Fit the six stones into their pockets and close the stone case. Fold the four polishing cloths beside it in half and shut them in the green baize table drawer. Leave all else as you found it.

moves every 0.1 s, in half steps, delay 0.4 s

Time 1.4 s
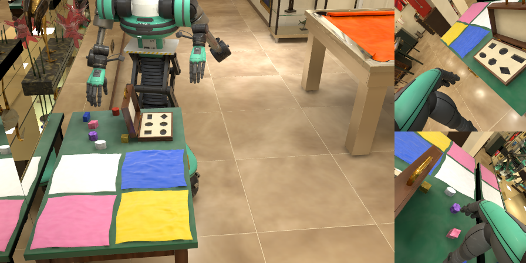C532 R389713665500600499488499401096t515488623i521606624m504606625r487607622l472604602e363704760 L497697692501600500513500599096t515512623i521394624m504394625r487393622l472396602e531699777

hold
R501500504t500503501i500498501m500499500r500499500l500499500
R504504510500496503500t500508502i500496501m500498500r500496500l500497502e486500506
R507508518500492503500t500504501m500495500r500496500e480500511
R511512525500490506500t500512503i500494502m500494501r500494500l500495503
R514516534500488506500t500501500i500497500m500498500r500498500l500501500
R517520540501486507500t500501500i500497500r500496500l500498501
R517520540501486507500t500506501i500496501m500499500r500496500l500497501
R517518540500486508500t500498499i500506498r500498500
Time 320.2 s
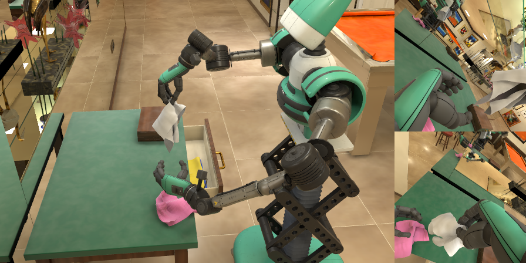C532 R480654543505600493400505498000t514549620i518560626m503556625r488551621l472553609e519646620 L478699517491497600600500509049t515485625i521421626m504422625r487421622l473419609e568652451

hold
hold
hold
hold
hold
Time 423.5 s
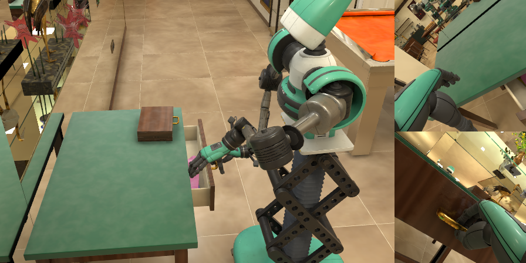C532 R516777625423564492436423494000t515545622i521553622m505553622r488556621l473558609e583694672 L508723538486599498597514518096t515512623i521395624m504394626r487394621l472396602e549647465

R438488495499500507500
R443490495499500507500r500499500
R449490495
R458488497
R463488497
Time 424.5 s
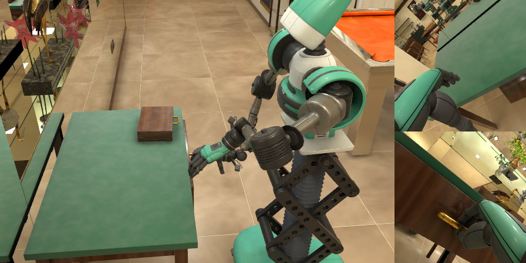C532 R495776623417556491445417495000t515545622i521553622m504552622r488551620l473558609e575699663 L508723538486599498597514518096t515512623i521395624m504394626r487394621l472396602e549647465

hold
Rt505528484m500498499r500499500l500499500
Rr500498499
Rt505526485i500490496
Rr500501500
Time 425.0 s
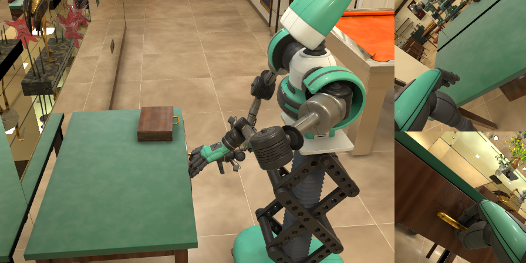C532 R494777623417555491445417495000t515547622i521554623m504553622r488553621l472558609e575700662 L508723538487599498597514518096t515512623i521395624m504394626r487394621l472396602e549647465

R493494499r500501500
R489494497i498490496r500499500
R486494497
R480494497t505526485
R477494497t505527485i498489495r500501500
R477492497r500502501l500499500
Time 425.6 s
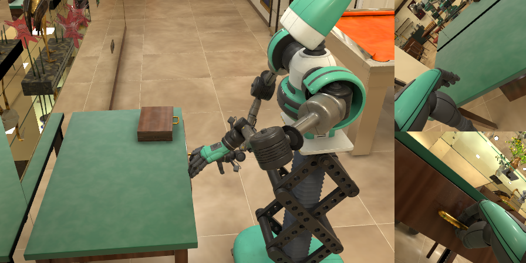C532 R494777623417556491445417494000t515548621i523554623m504553622r488552620l472558609e575700662 L508723538487599498597514518096t515512623i521395624m504394626r487394621l472396602e549647465

R480490497
R477492497i498489495r500499500
R475492497r500499500l500499500
R473492499r500501500
R475492497
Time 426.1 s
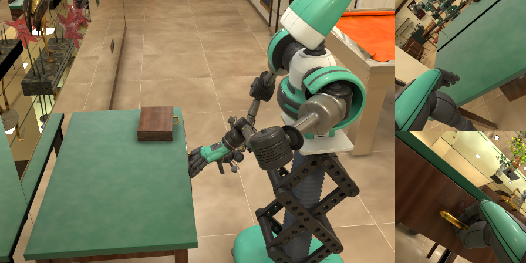C532 R492777622417556491445417495000t514547622i522554623m504552622r488552621l473557609e574700661 L508723538487599498597514518096t515512623i521395624m504394626r487394621l472396602e549647465

R475492497
R476492499r500499499
R476492499r500498499
R477492497
R477492497
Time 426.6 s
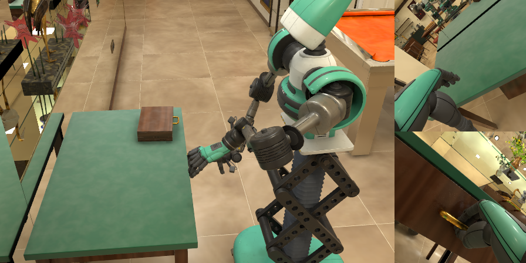C532 R489777622417555491445417495000t514547622i521554623m504552622r488553621l473556609e572701659 L508723538486599498597514518096t515512623i521395624m504394626r487394621l472396602e549647465

R479492499
R479492499
R479492499
R479492499
R479492499
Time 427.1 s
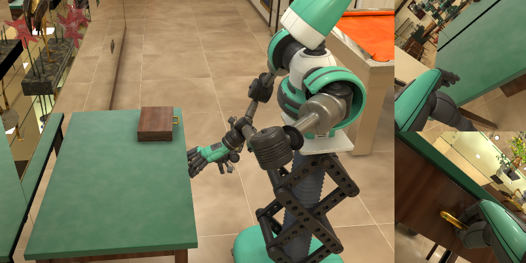C532 R487777622417555491445417495000t514547622i521554623m504552622r488551620l473556609e571701658 L508723538486599498597514518096t515512623i521395624m504394626r487394621l472396602e549647465

R479492499
R477492497
R477492497
R479492499
R479492499
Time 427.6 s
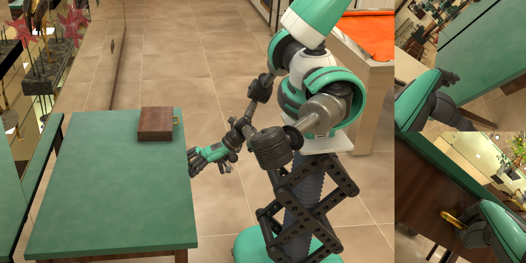C532 R485777622417555491445417495000t514547622i521554623m504552622r488551620l473556609e570701657 L508723538486599498597514518096t515512623i521395624m504394626r487394621l472396602e549647465

R479492499
R479492499
R482492499
hold
hold
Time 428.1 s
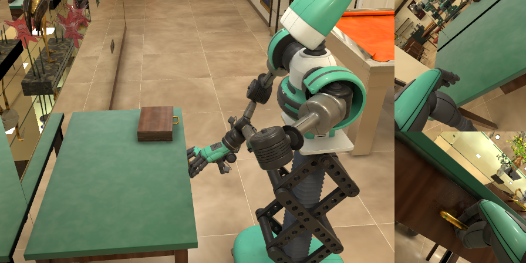C532 R483777622417555491445417495000t514547622i521554623m504552622r488551620l473556609e569701656 L508723538486599498597514518096t515512623i521395624m504394626r487394621l472396602e549647465

R492492500t505526485i499490495l500501500
R500490500t503513493i499497498m500505501r500506501l499505501
R503488500t501491501i500508502m500510503r500510501l499510501
R506488500t501478503i500514503m500516504r500514501l498513500
R508488500t500477502m500517504l499510500
R507492501t500483501i500511501m500516503r500508501l501506500
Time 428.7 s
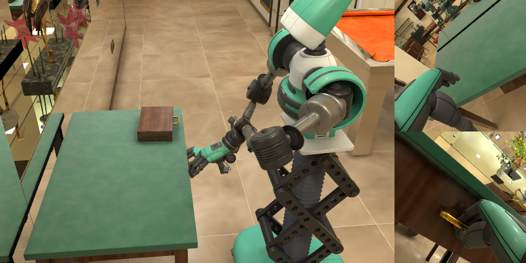C532 R482777622417555491445416495000t514547622i521554623m504552622r488551620l473556609e570701657 L508723538487599498597514518096t515512623i521395624m504394626r487394621l472396602e549647465

R506494503t500495500i500508501m500513502
R507494501i500506501m499510502
R508494503i500504500m499508501r500501500
R510494501
R516492501i500499500m500502501
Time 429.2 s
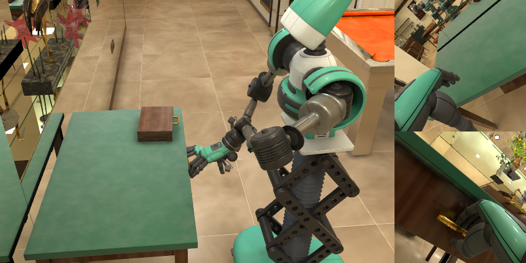C532 R484775622417555491445417495027t515524624i521566625m504566624r488567621l471570610e571700659 L508723538486599498597514518096t515512623i521395624m504394626r487394621l472396602e549647465

R521488501t500501500i500499500m500501500r500501500l500501500
R524486504t500507499i500496499m501497499
R525486503t500497500i500501500m500496499r500503500l500503500
R524488504r500503500
R520488506t500492501i500504501m500501500r500504500l500504500
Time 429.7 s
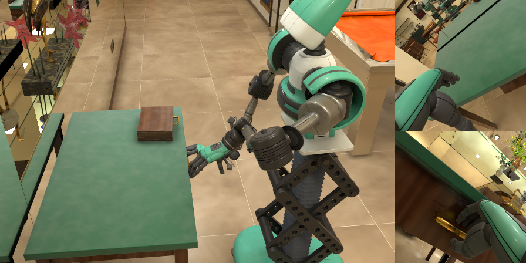C532 R488773622417556491445417495035t515524624i521572626m504576626r488569622l473571610e573698664 L508723538487599498597514518096t515512623i521395624m504394626r487394621l472396602e549647465

R526486511t500492500i500506500m500505500r500506500l500506500
R535480513t500497500i500502500m500502500r500503500l500503500
R541474515501500499500t500494500i500506500m500506500r500506500l500506499
R541470518500500497500t500498500i500502500m500502500r500502500l500502499
R538466521500500494500t500493500i500507500m500507500r500507500l500507500
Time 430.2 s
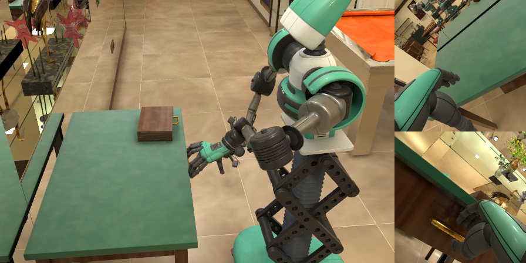C532 R493770623418556491444417495038t515521624i521573626m504573625r488574622l473576610e576695669 L508723538487599498597514518096t515512623i521395624m504394626r487394621l472396602e549647465

R537464522501500490500t500498500i500502500m500501500r500502500l500501500
R533462524503500489500t500494500i500506500m500506500r500506500l500506500
R533462524501500487500t500498500i500502500m500502500r500502500l500501500
R530460524501500487500t500493500i500507500m500507500r500507500l500504500
R530460524501500487500t500498500i500502500m500502500r500502500l500501500
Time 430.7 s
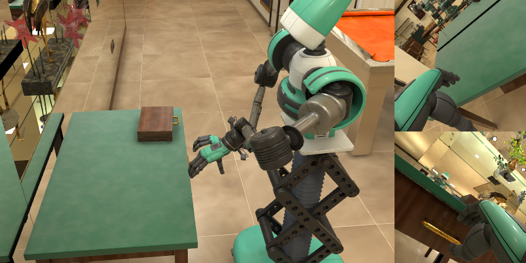C532 R503764627419558491442419495050t515515624i521579626m504579625r488580622l473582609e580689677 L508723538487599498597514518096t515512623i521395624m504394626r487394621l472396602e549647465

R528456522501500487500t500493500i500506500m500506500r500506500l500503500
R526454522500500486500t500497500i500502500m500502500r500502500
R520452520501500484500t500492500i500507500m500507500r500507500l500506498
R517448517503500483500t500489500i500511500m500511500r500511500l499510496
R516446515503498483500t500485499i500515499m500516500r500512500l500510496
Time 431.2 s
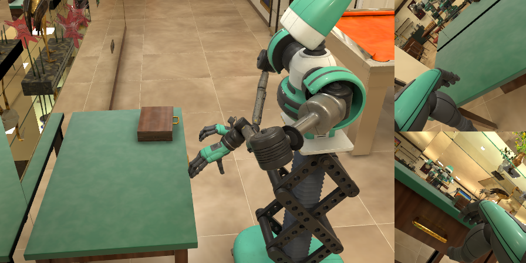C532 R512754633426567493433426494064t515508624i521587626m504586625r488587622l473588609e583675688 L508723538487599498597514518096t515512623i521395624m504394626r487394621l472396602e549647465

R513448515501498484500t500489498i500511498r500512500l500509496
R510456513500500486500m500507500l500506497
R510464510500500489500
R507476507501500493500t500499500
R504486504501500496500
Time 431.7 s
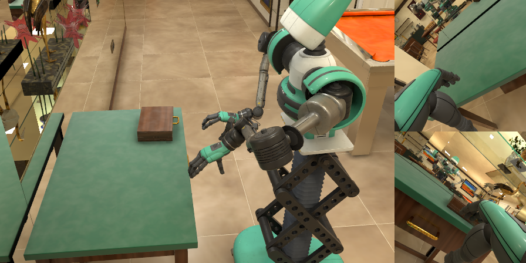C532 R518741639438578494422438492096t515491624i521603625m504602626r487601622l473599605e583652696 L508723538487599498597514518096t515512623i521395624m504394626r487394621l472396602e549647465

R501494501
hold
hold
hold
hold
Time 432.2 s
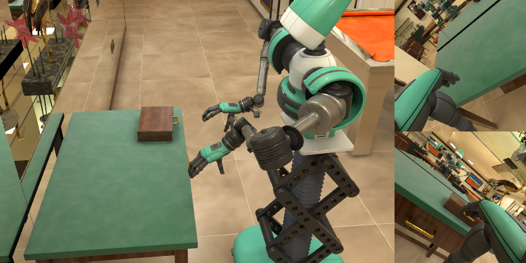C532 R520734641444583495417444492096t515487623i521606624m504606626r487607622l472604602e583643697 L508723538487599498597514518096t515512623i521395624m504394626r487394621l472396602e549647465

hold
hold
hold
hold
hold
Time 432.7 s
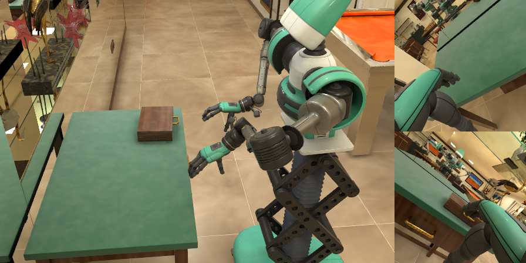C532 R520734641445583495417444492096t515488623i521606624m504606626r487607622l472604602e583643697 L508723538487599498597514518096t515512623i521395624m504394626r487394621l472396602e549647465

hold
hold
hold
hold
hold
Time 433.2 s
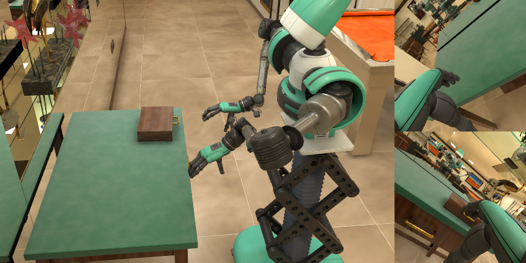C532 R520734641444583495417444492096t515488623i521606624m504606626r487607622l472604602e583643697 L508723538487599498597514518096t515512623i521395624m504394626r487394621l472396602e549647465

done
